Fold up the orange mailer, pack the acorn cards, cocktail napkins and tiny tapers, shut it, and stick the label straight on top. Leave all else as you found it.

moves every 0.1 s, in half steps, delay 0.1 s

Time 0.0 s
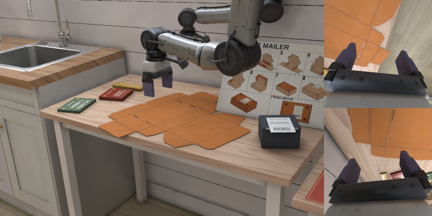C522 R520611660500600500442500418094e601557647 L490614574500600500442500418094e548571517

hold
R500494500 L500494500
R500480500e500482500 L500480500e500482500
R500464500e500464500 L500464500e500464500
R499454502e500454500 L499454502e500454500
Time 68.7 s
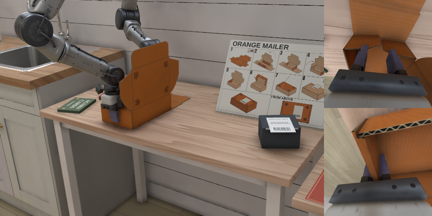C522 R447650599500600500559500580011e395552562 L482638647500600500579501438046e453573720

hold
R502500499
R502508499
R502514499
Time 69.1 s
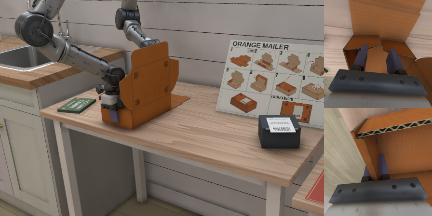C522 R447650599500600499560501580009e395552563 L482638647500600500579500438046e453573720

R500518500502500499504
R501520502
R501524502
R501526502
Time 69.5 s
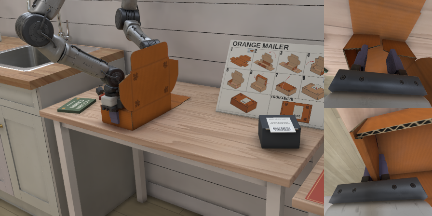C522 R447651599500600500560500580009e395553563 L481638646500600501579501438046e453572720

R502518499500500500497
hold
hold
hold
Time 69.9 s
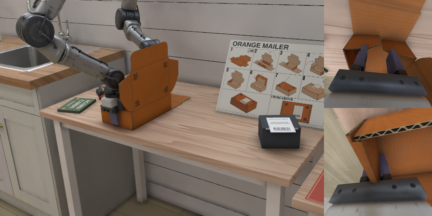C522 R447652599501600501560499580013e395553563 L481638646500600501579501438046e453573720

hold
hold
R500500500498498501508
R500486500498498501497
R500486500
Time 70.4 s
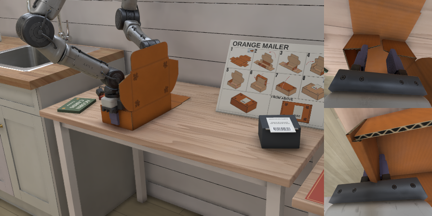C522 R447652599500600500560500580011e395553563 L481638646500600500579501438046e453573720

hold
R499508498500500500497
R500518500
R501520502
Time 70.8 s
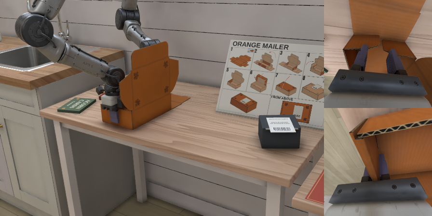C522 R447651599500600500560501580009e395553563 L481638646500600500579501438046e453573720

R501522502
R501524502
R501526502e514510501
hold
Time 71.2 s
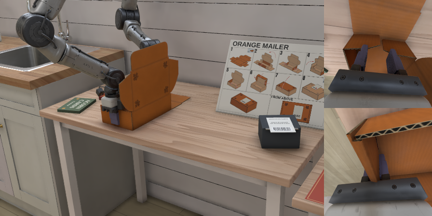C522 R447652599500600500560500580010e395553564 L481638646500600501579501438046e453572720

hold
hold
R501508502500500500515
R501494502498500501500
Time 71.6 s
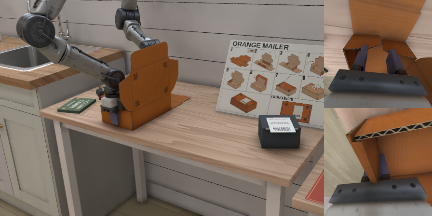C522 R447652599500600500560500580010e396553563 L481638646500600501579501438046e453572720

R501484502487498510500
R501478502477498516495
R501486502481500514495
R500494496491500508482
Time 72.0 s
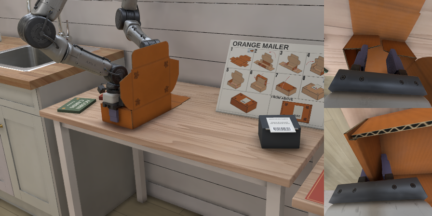C522 R447649599493599490559513579024e396555566 L482638647500600500579501438046e453573720

hold
R503500501
R502502499491500508500
R498506497477500516500
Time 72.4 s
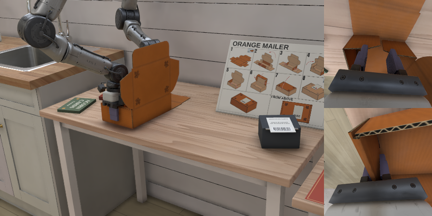C522 R447648598493599491559512580012e396554565 L482638647500600501579500438046e453572720

R497508495470500523500
R497510495466498525500
R497512495468498524500
R498514497471500522500
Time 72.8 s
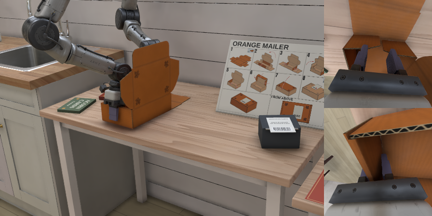C522 R446648598484597479558526577020e397557569 L481638646500600501578501438046e453572720

R498514497474500518500
R499512498475500517512
R499510498477500516500
hold
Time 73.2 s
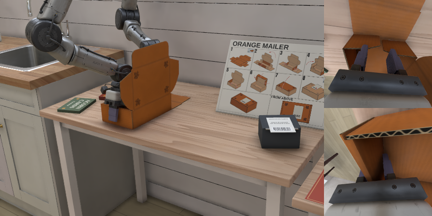C522 R446649597481595475557532576024e399559572 L481638646500600501578501438046e453572720

hold
hold
hold
R503500501497500502500
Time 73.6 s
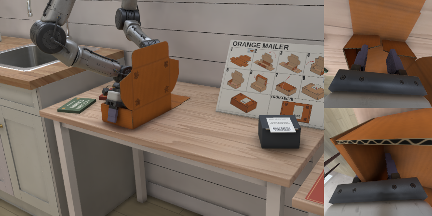C522 R446651597476591467555541573035e401561575 L481638646500600501579501438046e453572720

R505496504510500494500
R507492507523500484495
R506492506529500478500
R504498502530500477490e479472454
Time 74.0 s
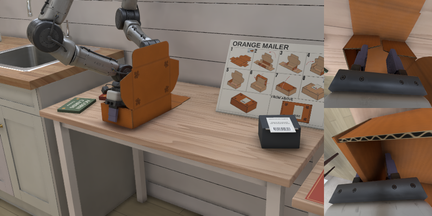C522 R447650598482596477557529577034e399559573 L481638646500600500579501438046e453572720

R504502502532498476500
R504504502530500477481
R501512502519500486500
R500518500510500494500
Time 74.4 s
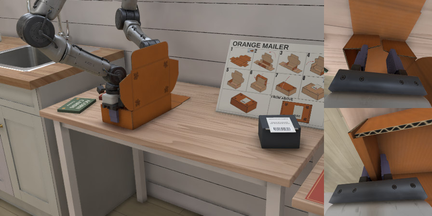C522 R447651599499600498560502580012e395553563 L481638646499600500579501438046e453573720

R501514502
hold
hold
R502506499 L504486502
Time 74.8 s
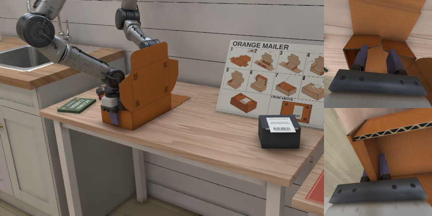C522 R447652599500600500560500580012e396553563 L481638646499600500579501438046e453572720

R500510500 L505462504499498498528
L511460510499486498500
L517480520499472498500
L520496525501464497500
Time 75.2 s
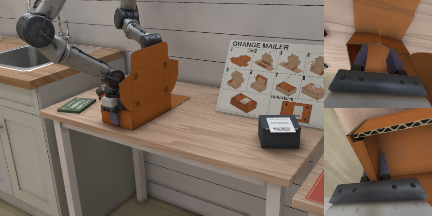C522 R447652599500600500560500580012e396553563 L483632649500600500584500446051e450572722

L520498525501462497500
L520500525500462500500
L521500527500462500500
L520500525501462497500
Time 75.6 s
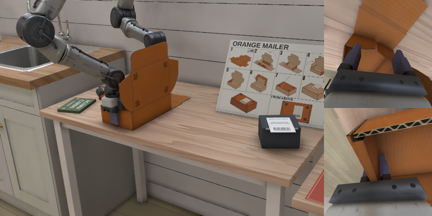C522 R447652599500600500560500580012e396553563 L487632653501600500595499468074e447571723

L520500525501462497500
L520500525501462497500
L521500527502462499500
L521500527500462500500
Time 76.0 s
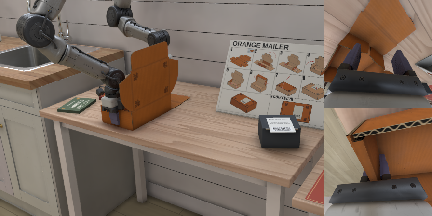C522 R447652599500600500560500580012e396553563 L491632658502600501600498496074e443569723

L521500527499464498500
L520502525501464497500
L522504529501462497500
L526512535502462499500
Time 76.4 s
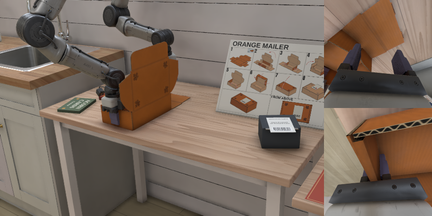C522 R447652599500600500560500580012e396553563 L496632664503600502597497523074e440568721

L532520544502464499500e494498490
L538526547501464497500
L538530550499462498500
L540532553499462498500
